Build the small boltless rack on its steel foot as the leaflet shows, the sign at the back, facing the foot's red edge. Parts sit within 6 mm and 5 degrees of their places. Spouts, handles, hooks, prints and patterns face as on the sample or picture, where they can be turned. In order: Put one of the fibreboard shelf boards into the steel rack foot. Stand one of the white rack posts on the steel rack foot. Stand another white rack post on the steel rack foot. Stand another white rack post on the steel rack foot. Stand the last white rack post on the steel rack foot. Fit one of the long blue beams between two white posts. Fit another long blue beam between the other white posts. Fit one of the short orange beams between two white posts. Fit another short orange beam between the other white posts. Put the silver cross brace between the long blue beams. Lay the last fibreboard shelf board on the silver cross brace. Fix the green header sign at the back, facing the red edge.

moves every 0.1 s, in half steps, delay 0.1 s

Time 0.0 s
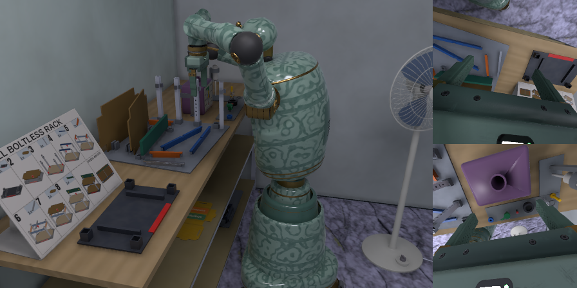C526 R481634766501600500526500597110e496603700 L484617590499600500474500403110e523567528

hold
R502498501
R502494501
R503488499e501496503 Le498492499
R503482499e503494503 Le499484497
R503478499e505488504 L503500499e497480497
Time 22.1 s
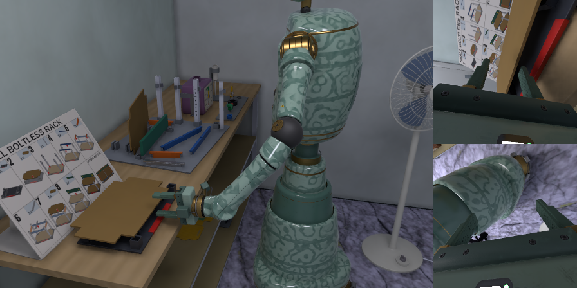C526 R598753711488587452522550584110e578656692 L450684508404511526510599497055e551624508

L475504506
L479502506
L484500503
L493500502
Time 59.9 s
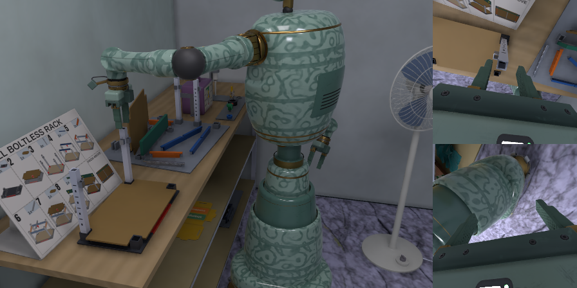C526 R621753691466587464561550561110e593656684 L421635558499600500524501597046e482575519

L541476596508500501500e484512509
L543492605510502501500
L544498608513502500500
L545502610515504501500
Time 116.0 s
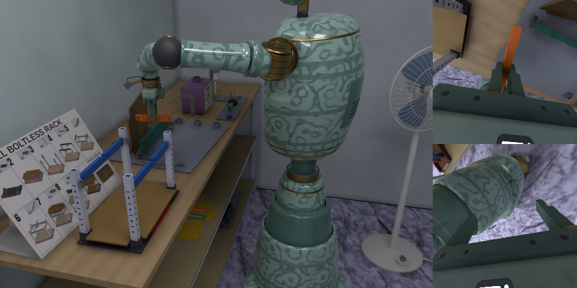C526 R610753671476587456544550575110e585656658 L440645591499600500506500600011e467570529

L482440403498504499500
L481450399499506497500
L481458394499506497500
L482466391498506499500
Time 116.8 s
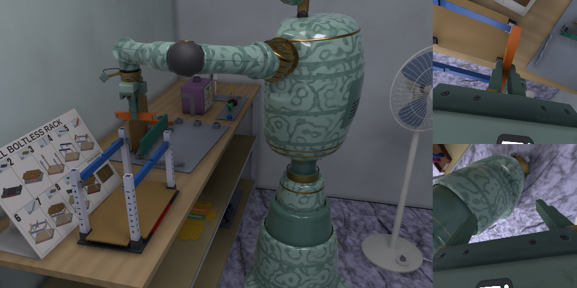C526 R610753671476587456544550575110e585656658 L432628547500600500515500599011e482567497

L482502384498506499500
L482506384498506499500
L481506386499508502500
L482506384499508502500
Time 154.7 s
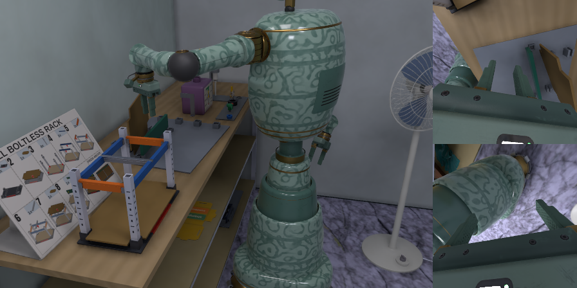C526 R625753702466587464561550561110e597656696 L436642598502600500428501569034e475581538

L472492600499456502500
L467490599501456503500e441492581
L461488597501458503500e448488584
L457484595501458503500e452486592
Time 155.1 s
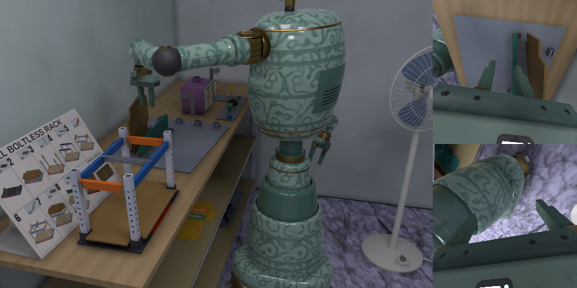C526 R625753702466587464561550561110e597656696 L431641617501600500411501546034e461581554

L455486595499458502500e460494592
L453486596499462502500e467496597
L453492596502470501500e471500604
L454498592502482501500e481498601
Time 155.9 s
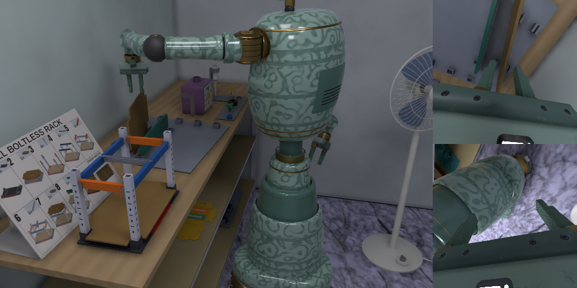C526 R625753702466587464561550561110e597656696 L413639656499600500400499505034e449580593

L499502497500500500500
hold
hold
L501514498
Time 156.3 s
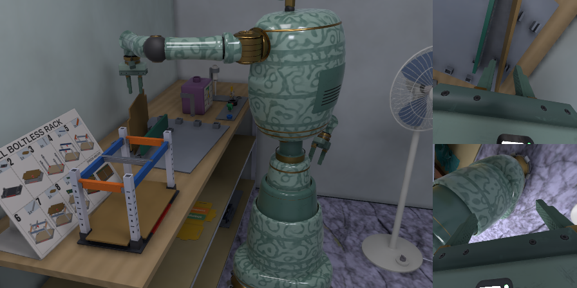C526 R625753702466587464561550561110e597656696 L412640657499600500400499505034e449580594

L501530498
L503538499
L502536501
L500528500
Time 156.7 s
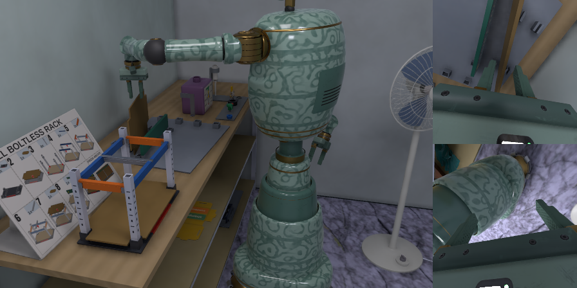C526 R625753702466587464561550561110e597656696 L412646657499600500400499505034e449583594

L500520500
L500510500
hold
hold
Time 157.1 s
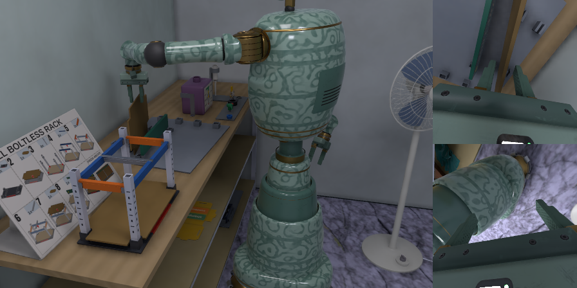C526 R625753702466587464561550561110e597656696 L412650657499600500400499505034e449585595

hold
hold
hold
L501498498
hold
hold
hold
L501500498500500500466
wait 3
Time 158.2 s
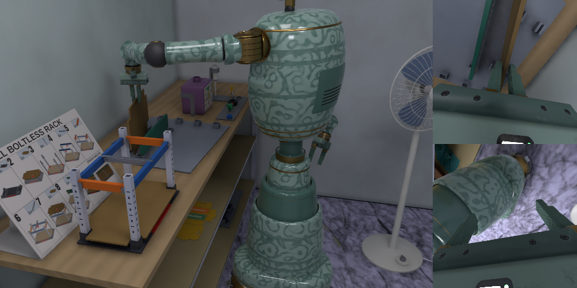C526 R625753702466587464561550561110e597656696 L412650656499600500400499505005e449585594

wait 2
L502494501
L502486501
L500470500
L500454500
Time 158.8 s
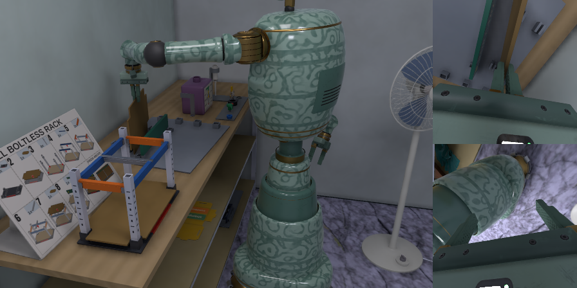C526 R625753702466587464561550561110e597656696 L412649656499600500400499505005e449585594

L502438494501500503500
L505430485503500505500
L508428469504502512500
L510430453508506522500
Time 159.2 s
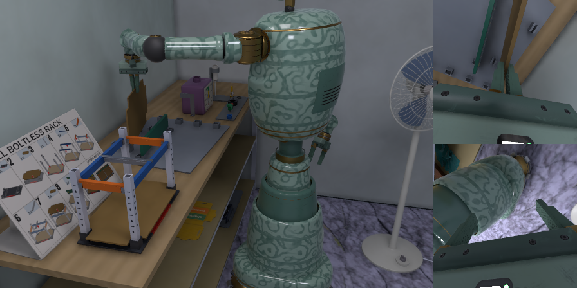C526 R625753702466587464561550561110e597656696 L413636654496600501400496506005e449579591

L511434442509508528500
L510436440511506531500
L512438441509506530500
L512436441509508530500
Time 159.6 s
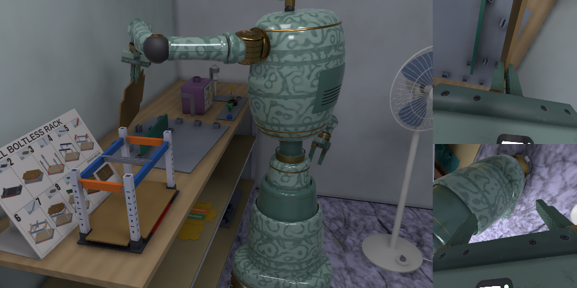C526 R625753702466587464561550561110e597656696 L415623643475597508404475509005e452576573

L512436441509508530500
L512438441509506528500
L512446447508504522500
L509460461504502512500
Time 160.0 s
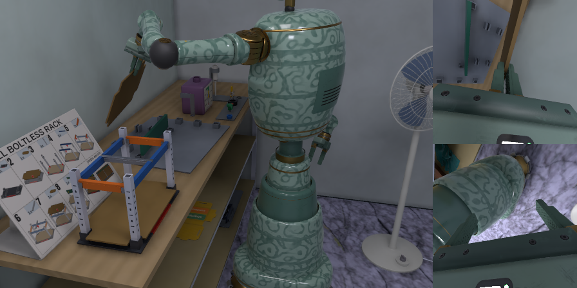C526 R625753702466587464561550561110e597656696 L417610630456589515412455512005e460576556

L506474477
hold
hold
hold
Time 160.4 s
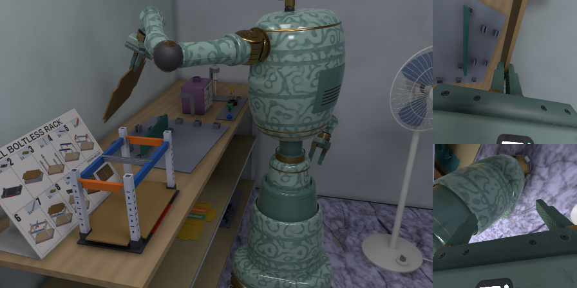C526 R625753702466587464561550561110e597656696 L418607626454587516413452512005e464577550

B499502505
B497507518
L501496498501500503500 B495514536
B492520551
B490524560
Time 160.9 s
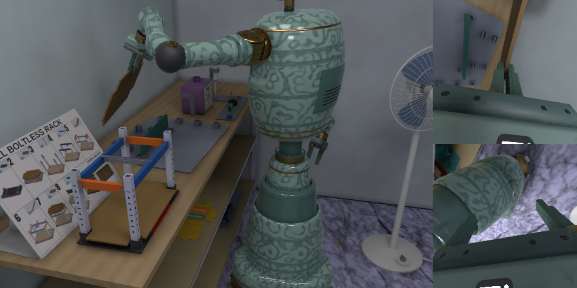C526 R620753702467587462558550564110e592656694 L418606616453587513413452507005e467577542

B490524561
B491521555
B493516542
B496510524
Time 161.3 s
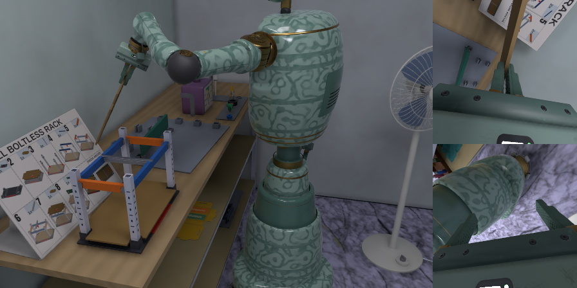C526 R603753698475587457546550574110e577656686 L419607577452587506413452492005e480577514

hold
L501496504
hold
hold
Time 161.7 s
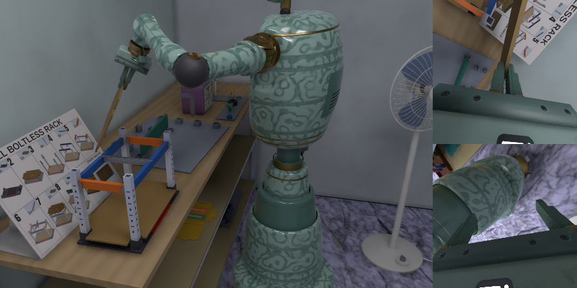C526 R599753696476587456543550575110e574656683 L420607568451587503413452489005e484577507

hold
hold
hold
L502478501
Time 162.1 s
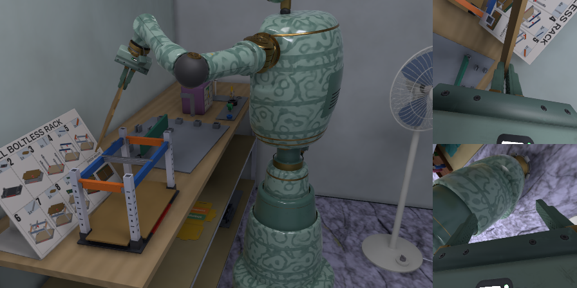C526 R599753696476587456543550575110e574656683 L420607568451587503413452488005e484577507

L504456495
L503428484
L504414470
L507424443
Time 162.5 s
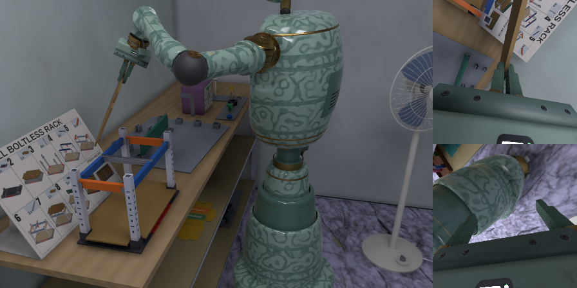C526 R599753697476587456543550575110e574656683 L420601568452588503413452489005e484576508

L507448418
L508482401
L509508398500500506500
L509524399499502515500
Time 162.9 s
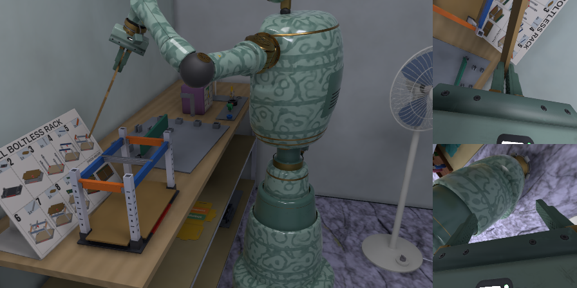C526 R599753697476587456543550575110e574656683 L422588552451587504413452489005e490577503

Re499500502 L506528407501504522500e586554459
L506530413501504528500e591562467
L504528419500506532500e592568478
L503528421499506534500e590572488
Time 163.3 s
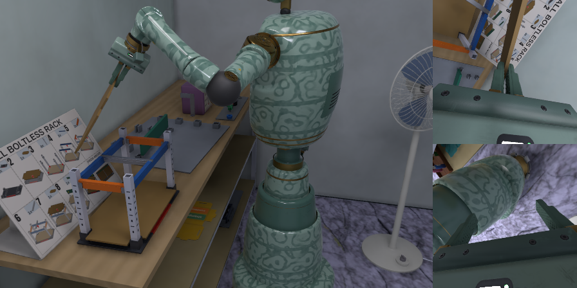C526 R599753697476587456543550575110e574656683 L423595531439579506420440491005e508588495

L503526421499506535500e582572500
L504528419499506534500e575572508
L503524421499506534500e566572518
L506526420501506536500e559574526
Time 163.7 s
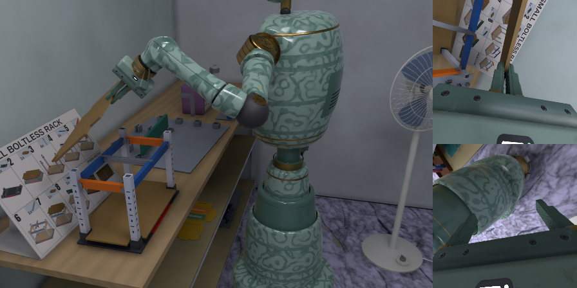C526 R599753696476587456543550575110e574656683 L423601515422562510437422495005e526604494

L508524420501506536500e549572531
L510526421499504535500e537568536
L511528424499504534500e525564538
L516534427501506534500e518562542
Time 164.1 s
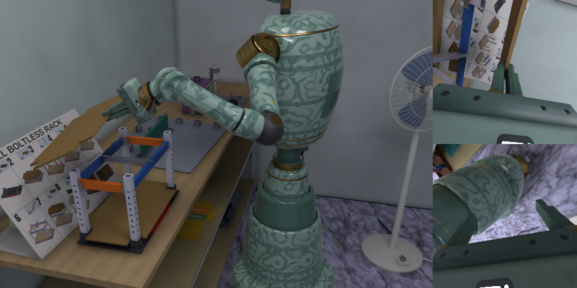C526 R599753696476587456543550575110e574656683 L424608498410541515458409499005e537619500

L521536437501506534500e517550537
L526534460498504531500e546504509
L527528482498504525500e571450477
L530526491502504520500e570426467
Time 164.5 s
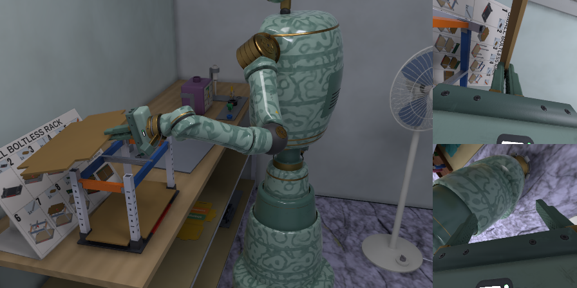C526 R599753696476587456543550575110e574656683 L428616486404519520481402500005e542627506

L530524498502502518500e556424470
L530522512501502515500e548426476
L530520525500502513500e537428479
L532516532502502513500e526444486
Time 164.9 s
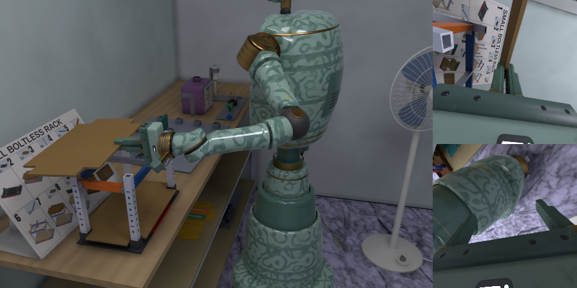C526 R599753696476587456543550575110e574656683 L434622485403506522494400501005e555612500

L535518541502502511500e525444489
L543522559501502509500e523434489
L550528572e522434491
Re498500499 L552532577e515444494
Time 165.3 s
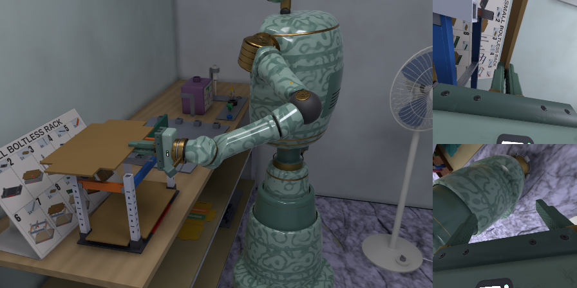C526 R599753696476587456543550575110e574656683 L442627494403501523500400500005e561599498

L545532568e508464496
L530524548e499484497
L516514527e499494497
L506504513
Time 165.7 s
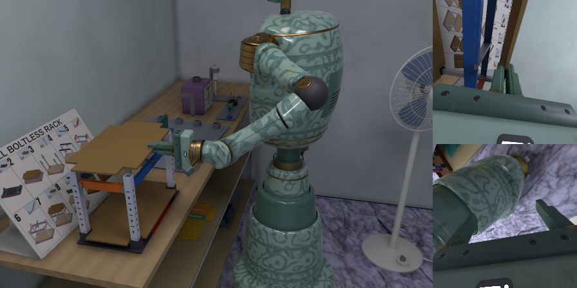C526 R599753697476587456543550575110e574656683 L451635508403501523499400501005e563591497

hold
hold
hold
hold
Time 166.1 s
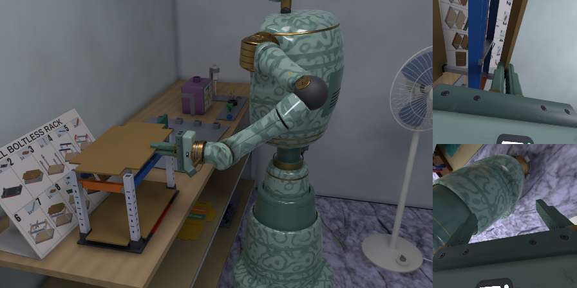C526 R599753697476587456543550575110e575656683 L452636510403501523499400501005e563591497

hold
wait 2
L501498503501500504500
L501502503e491500497
L500510500e487496494
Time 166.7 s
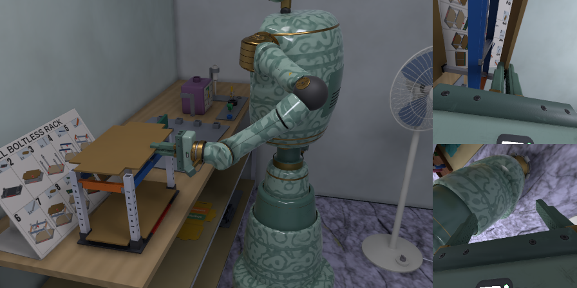C526 R599753697476587456543550575110e574656683 L452636510403500523500400501005e563591497

L500516500e483504494
L500520500e479506493
L501524503e479506493
L501524503e477504492
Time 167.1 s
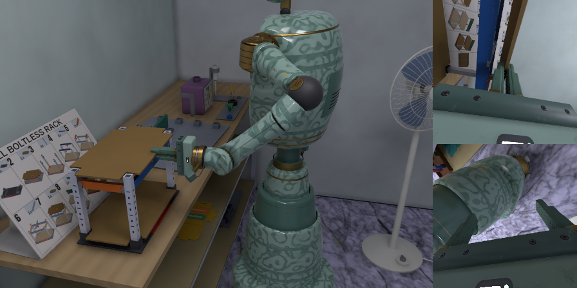C526 R599753697476587456543550575110e574656683 L452640510403500523500400500005e559591495

L499522502e481504494
L500516500e487502496
L502512501e489500496
Le494500498
